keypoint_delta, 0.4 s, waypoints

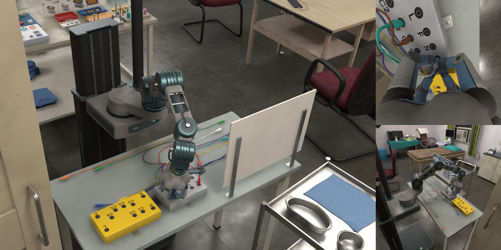R -9 1221 1196, -16 97 18, -50 8 -86, 7, tips 0 -20 157, 11 0 155, 0 6 156, -11 0 156. Base. Camera 1289, 3 60 80, 100 -5 0

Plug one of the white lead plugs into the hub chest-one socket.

R498511502496501494503500507t499525485i467500474m500464469r537500470 B500500500
